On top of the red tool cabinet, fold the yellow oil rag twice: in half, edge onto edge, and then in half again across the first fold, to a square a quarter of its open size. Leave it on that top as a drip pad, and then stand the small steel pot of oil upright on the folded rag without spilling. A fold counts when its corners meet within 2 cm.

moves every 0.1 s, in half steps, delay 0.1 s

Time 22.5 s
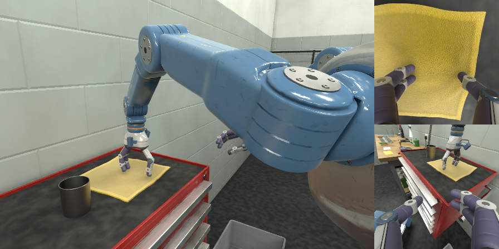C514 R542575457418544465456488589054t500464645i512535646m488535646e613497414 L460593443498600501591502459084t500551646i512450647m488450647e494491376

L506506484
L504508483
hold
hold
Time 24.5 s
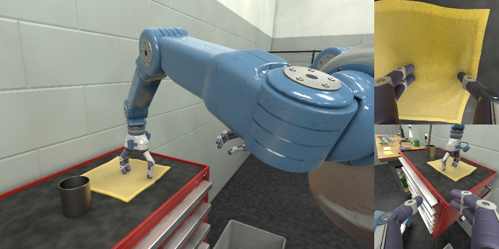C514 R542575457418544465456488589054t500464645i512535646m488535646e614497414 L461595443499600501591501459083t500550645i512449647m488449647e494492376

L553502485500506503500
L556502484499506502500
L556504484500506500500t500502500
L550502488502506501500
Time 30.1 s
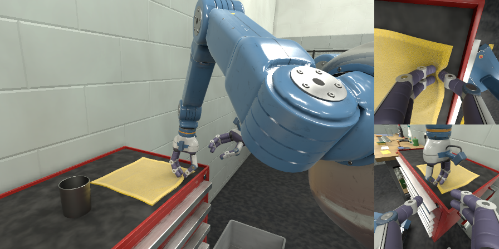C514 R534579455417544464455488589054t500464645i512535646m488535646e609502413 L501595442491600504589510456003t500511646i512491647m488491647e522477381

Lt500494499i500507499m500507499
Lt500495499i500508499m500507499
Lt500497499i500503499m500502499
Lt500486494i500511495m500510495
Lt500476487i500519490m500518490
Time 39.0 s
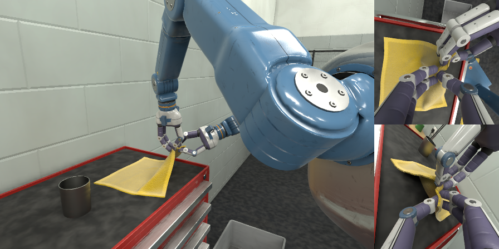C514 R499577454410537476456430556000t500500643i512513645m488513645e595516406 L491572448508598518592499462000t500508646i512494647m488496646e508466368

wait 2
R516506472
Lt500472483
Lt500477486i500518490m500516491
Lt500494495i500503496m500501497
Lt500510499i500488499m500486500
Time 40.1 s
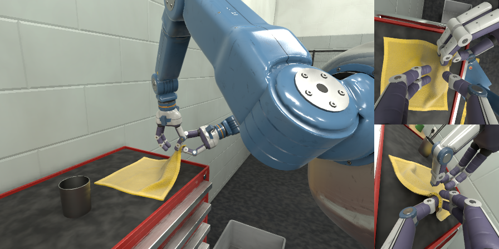C514 R500577454410537476456430556000t500500643i512513645m488513645e595515406 L491572448508598518592499462025t500522645i512480646m488480647e507466368

Lt500499500
hold
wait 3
R516508472495500496500 L494490482499498502500
R519508474497502495500 L490480462495498506500
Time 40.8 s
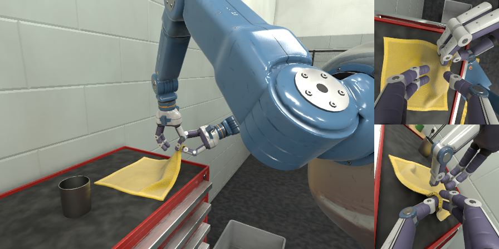C514 R500577454410537476456430556000t500500643i512513645m488513645e595515406 L491572448508598518592499462027t500522645i512478647m488478647e507466368

R521512479495504490500 L488480437491496511500
R524516481493506486500 L489490417488494511500
R529520488492508482500 L493508410487494512500
R529520491492510482500 L496528410487496512500
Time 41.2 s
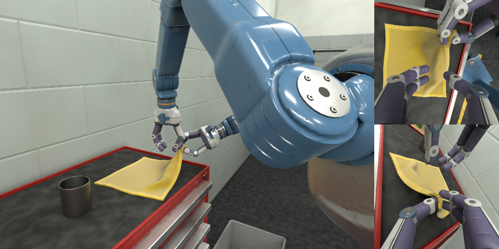C514 R501578455412541478454433558000t500500643i512513645m488513645e595513406 L489569436502599513593502464027t500522645i512478647m488478647e506460362

R528518492493510484500 L495544420488496511500
R525516490495508485500 L492556427489496509500
R520512486495504488500 L490554441491496508500
R517508480495502493500 L488546456
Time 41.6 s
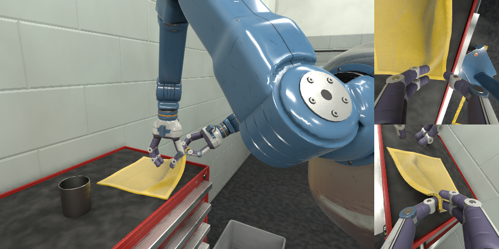C514 R505582459415550483451440564000t500500643i512512645m488513645e596510406 L488578420495600505594507466027t500522645i512478647m488478647e503458358

R515508476495502496500 L492528472497498503500
R514506475
hold
L498498493
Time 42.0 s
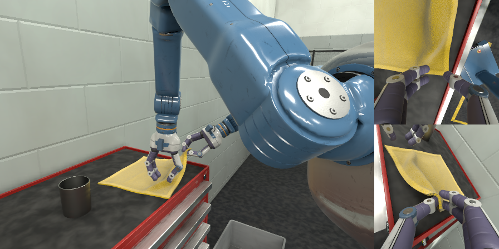C514 R505582459417553484451442565000t500500643i512512645m488513645e596510406 L487585414493600503594508467027t500522645i512478647m488478647e500461359

hold
hold
L499504492497498492500
L503512490494494479500
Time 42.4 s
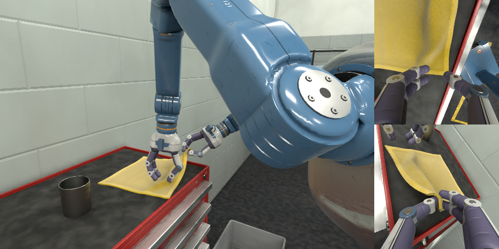C514 R505582459417553484451442565000t500500643i512512645m488513645e596510406 L487585414493600503594508467027t500522645i512478647m488478647e500461359

L503518490492492472500
L502520489491490471500
L503520490491492474500
L503520490492492475500
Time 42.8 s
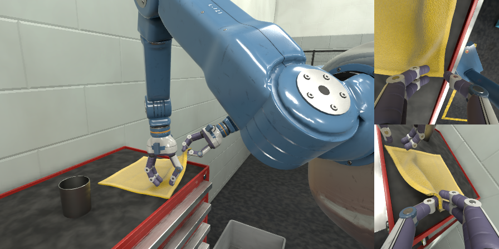C514 R505582459416553484451442565000t500500643i512512645m488513645e596510406 L488589413511599497595489472027t500522645i512478647m488478647e493467359

L502520491495496485500
L498522493498498496500
L493516496502498507500
L488510495504498517500
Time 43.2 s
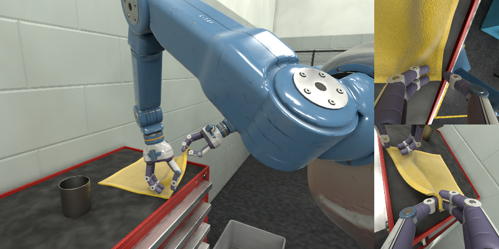C514 R505582460417553484451442565000t500500643i512512645m488513645e596510406 L489594413523597494594476476027t500522645i512478647m488478647e490473362

L490506494506500526500
L491506492507500532500i500498501
L492504493505500534500
L495504493507500532500i500497502m500496502
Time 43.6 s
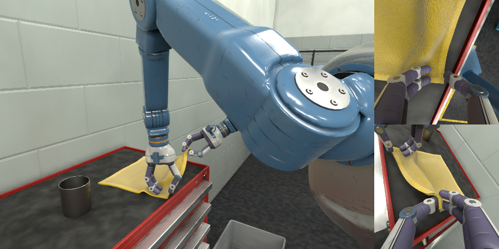C514 R506582459417553484451442565000t500500643i512512645m488513645e596510406 L487595413507600498597493475024t500522645i512481646m488482645e493470363

Li500496502m500496502
L497502492502500507500
Lm500497501
Li500498500
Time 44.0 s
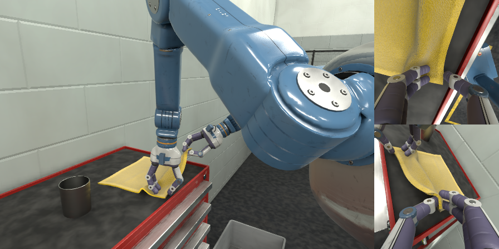C514 R506582459416553484451442565000t500500643i512512645m488513645e596510406 L487596413493600502597507475026t500522645i512479647m488479647e499468365

L495504493
Lm500498500
hold
L495502493500498503500t500501501m500499500
hold
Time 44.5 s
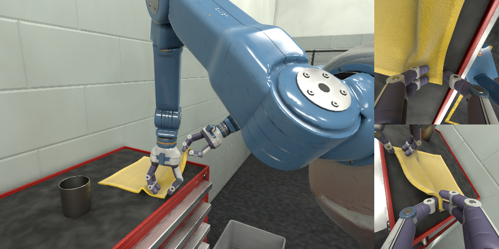C514 R506582459416553484451442565000t500500643i512512645m488513645e596510406 L487596413493600502597507475027t500522645i512478647m488478647e499468365

hold
Li500500499
L495504493m500501500
Li500501500
hold
Lt500495501i500504501m500506500
Lt500495500i500505500
Li500505500m500506500
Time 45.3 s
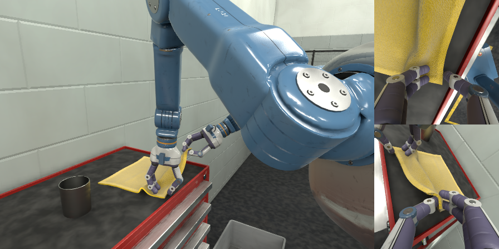C514 R506582459416553484451442565000t500500643i512512645m488513645e596510406 L487595413493600502597507476026t500522646i512479647m488479647e499467365

L495504493t500494500i500506500m500506500
Lt500494500i500505500m500506500
Li500505500m500506500
L495502493t500494500i500506500m500506500
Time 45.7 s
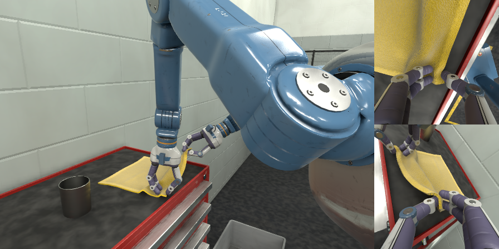C514 R506582459417553484451442565000t500500643i512512645m488513645e596510406 L487595413493600502597508476013t500516646i512485647m488486647e499467365

Lt500494500i500505500m500506500
Lt500494500i500506500m500506500
Lt500493499i500506499m500507499
Lt500497499i500506500m500502499
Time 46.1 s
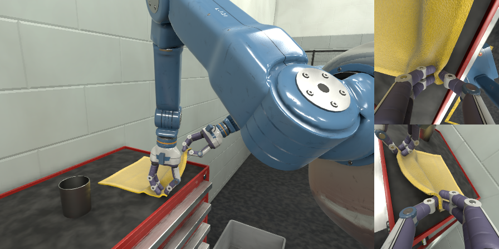C514 R506582459416553484451442565000t500500643i512512645m488513645e596510406 L486595413492600502597508476005t500512647i512490647m488489648e499467365

Li500506499
Li500506499
Lt500495498i500503498m500504498
Lt500485493i500510495m500512495
Lt500475487i500517491m500520491
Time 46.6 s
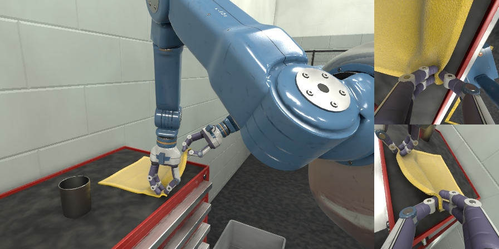C514 R505582459417553484451442565000t500500643i512512645m488513645e596510406 L486595413492600502597508476003t500512647i512494647m488490647e499467365

Lt500471482i500522488m500523488
Lt500473484m500520490
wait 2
R519492472492498493500 L502478491500502500500
R527474468488494490500 L508452488500504500500
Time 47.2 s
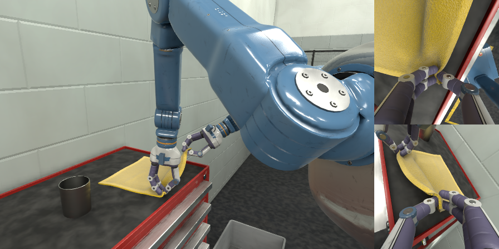C514 R505582459417553484451442565000t500500643i512512645m488513645e596510406 L486596413492600502597508476000t500509645i512495647m488493646e499467365

R537458463482492484500 L513424482498506499500
R546450458477492480500 L517404480498508499500
R552444452476490479500 L520394480497510497500
R554444452476490476500 L523394480495510496500
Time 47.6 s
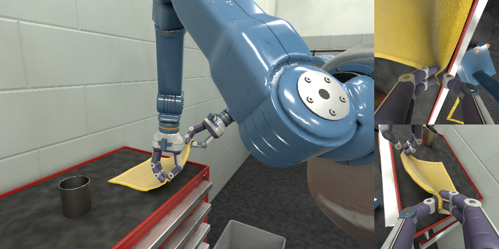C514 R509572458422558476444452567000t500500643i512512645m488513645e597502405 L489581412493600502595507471000t500509645i512495647m488494646e502458356

R556448453474490475500 L524398478494510495500
R559450453474492475500 L524398481491512495500
R564446450475492474500 L528396479490512494500
R567444447475492474500 L531396476488514492500
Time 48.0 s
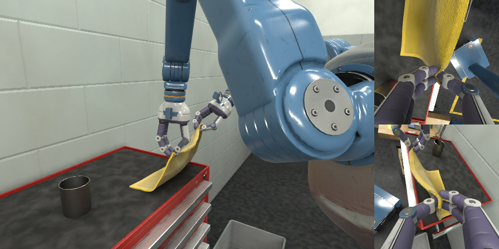C514 R518555454433565464433469568000t500500643i512512645m488513645e599492404 L495559408497600498593502463000t500509645i512495647m488494646e509447343

R567446447477492475500 L531402476487514491500
R563450448478494476500 L530408478487512491500
R555466455480494477500 L526426482488510492500
R544486458483496483500 L516448487491508495500
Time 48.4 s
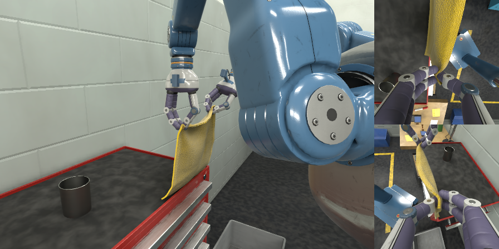C514 R528537449445570455427486566000t500500644i512512645m488512645e601482401 L502538404502599490588494454000t500509645i512495647m488494646e519440335

R533508465486498488500 L508474494494504498500
hold
hold
L498498496
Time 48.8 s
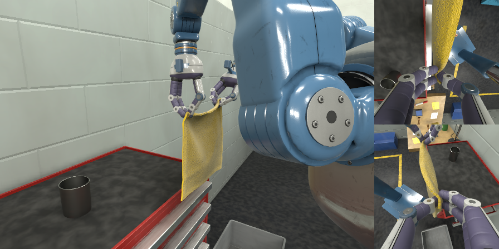C514 R532532447451572451425493565000t500500644i512512645m488512645e602480401 L504531403504599485586490451000t500509645i512495646m488494646e522439334

hold
hold
R516522472 L500498494
R513522472
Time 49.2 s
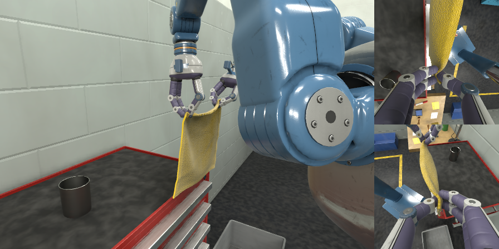C514 R532533447451572451424493565000t500500644i512512645m488512645e602481401 L504531403504599485586489451000t500509645i512495646m488494646e522440334

hold
hold
hold
hold
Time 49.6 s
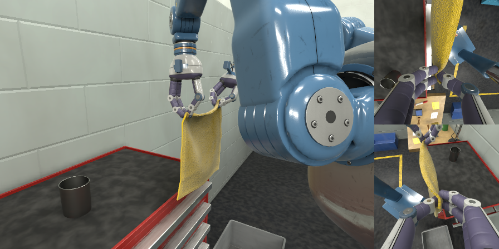C514 R532533447451572450424493565000t500500644i512512645m488512645e602481401 L504532403504599485586489451000t500509645i512495646m488494646e522440334

hold
hold
hold
hold
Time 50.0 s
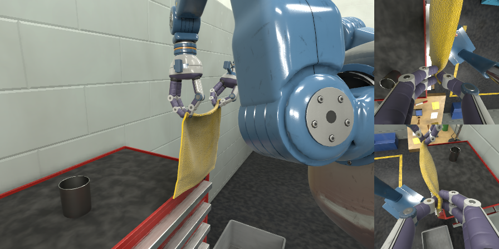C514 R532533447451572451424493565000t500500644i512512645m488512645e602481401 L504531403504599485586490451000t500509645i512495646m488494646e522440334

hold
hold
hold
hold
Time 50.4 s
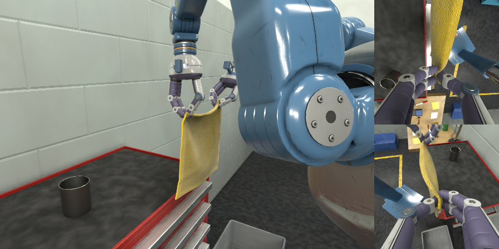C514 R532533447451572451424493565000t500500644i512512645m488512645e602481401 L504532403504599485586490451000t500509645i512495646m488494646e522440334

R518542473 L499520492504500501500
R515566473 L498546490509500502500
R505582478494504500500 L488564495513500503500
R490586487500506506500 L473568503517500504500
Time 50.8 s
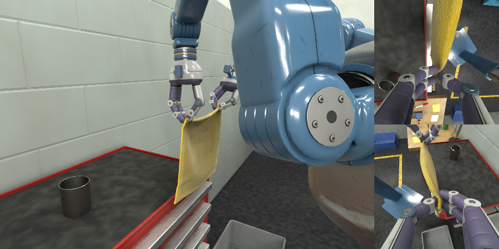C514 R532538447451572450424494565000t500500644i512512645m488512645e602482401 L504537402503599488587492451000t500509645i512495646m488494646e520440333

R469570500507508514500 L450552515516500503500
R451546508510512519500 L431526528510500503500
R447534510512514526500 L427514532507500504500
R452530509511514530500 L436512529
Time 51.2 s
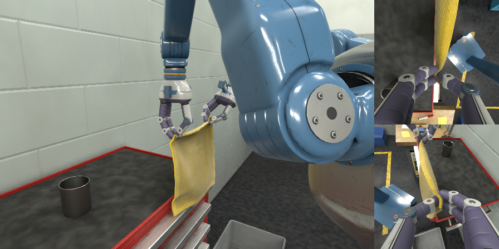C514 R523550452441569458430481569000t500500644i512512645m488512645e600489403 L494548407501600498587498450000t500509645i512495647m488494646e507444335

R459528507510514532500 L444512526
R466530505511514533500 L449514522
R468532504512514532500 L452518519
R467534501512514532500 L453522518
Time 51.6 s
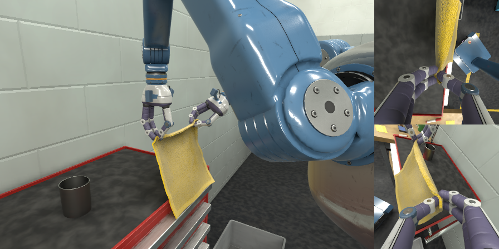C514 R511554458422556472444458571000t500500643i512512645m488512645e598494404 L482551414500600500586499450000t500509645i512495647m488494646e498450340

R467536498512512532500 L457524516
R472536499512512532500 L461524514
R480532496509510526500 L468520512
R489524491507508519500 L476514506
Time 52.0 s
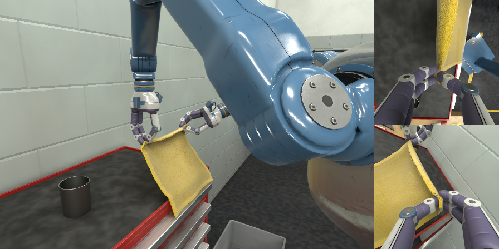C514 R501560463409538485463439570000t500500643i512512645m488512645e597502406 L472557419500600500586500450000t500509645i512495647m488494646e493457346

R500514482504506511500 L487508500
L495500493502498501500
hold
hold
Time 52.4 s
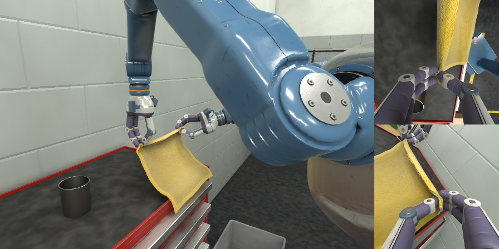C514 R498562466405529491472432568000t500500643i512512645m488512645e596507406 L469559421500600500587500450000t500509645i512495647m488494646e492459348

hold
hold
R514510478 L497498495
L497498495
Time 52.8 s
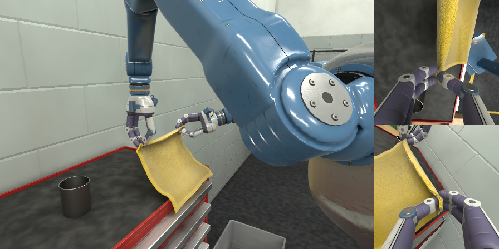C514 R498562466405529491472432568000t500500643i512512645m488512645e596507406 L469559421500600500587500450000t500509645i512495647m488494646e492459348

hold
hold
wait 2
R514500475 L499488492
R514490475 L499478492
